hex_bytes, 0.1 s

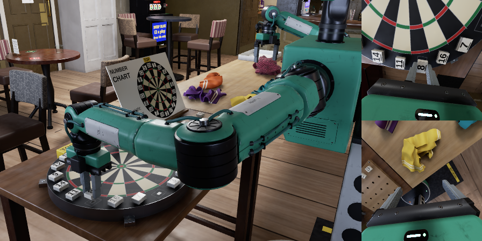R 415 292 1575, 0 100 0, 86 0 50, 110. L -225 491 732, 0 100 -1, 86 -1 -51, 25. Base. Camera 545, 1 37 93, 100 -2 0

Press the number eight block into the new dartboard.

8008008008008008000008027FE81780580C80EFFF800800800
